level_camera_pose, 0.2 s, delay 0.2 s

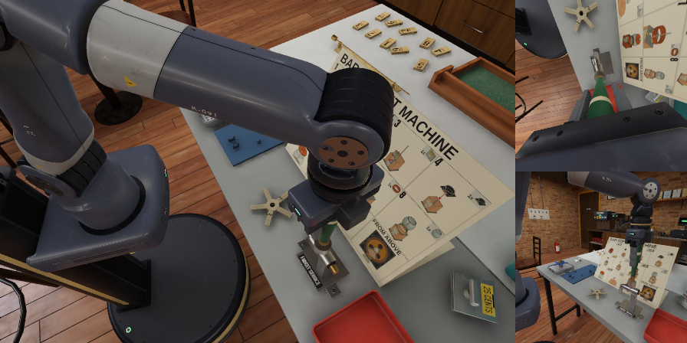R 63 414 183, 1 100 1, 87 -2 50, 40. Base. Camera 646, -9 82 57, 99 11 0
R516604296501600501587498550040 B500500500

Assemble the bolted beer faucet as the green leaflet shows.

R516603296501600501550499587002
